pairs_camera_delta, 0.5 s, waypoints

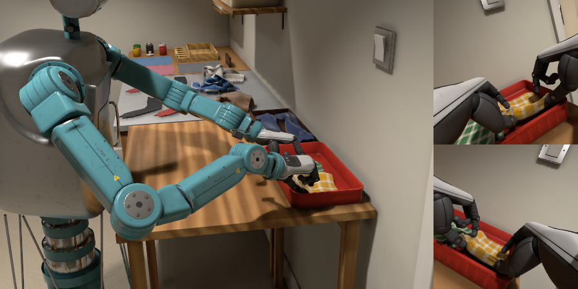R 220 102 1220, 30 63 72, 92 -39 -4, 10, tips 15 29 124, 16 64 125, 7 44 72. L 209 68 1303, 39 92 -3, -92 39 4, 9, tips 15 -30 124, 15 -64 125, 7 -44 71. Base. Camera 603, -3 -93 -37

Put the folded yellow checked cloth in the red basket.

R: position x=+1 y=-2 z=-1 thumb thumb_x=+0 thumb_y=+0 thumb_z=+0 index index_x=+0 index_y=+0 index_z=+1 middle middle_x=+0 middle_y=+0 middle_z=+2 | L: position x=+1 y=-2 z=-1 grip=+1 thumb thumb_x=+0 thumb_y=+1 thumb_z=+0 index index_x=+1 index_y=-1 index_z=+0 middle middle_x=-1 middle_y=+0 middle_z=+2 | base forward=+0 left=+0 turn_left=+0.0
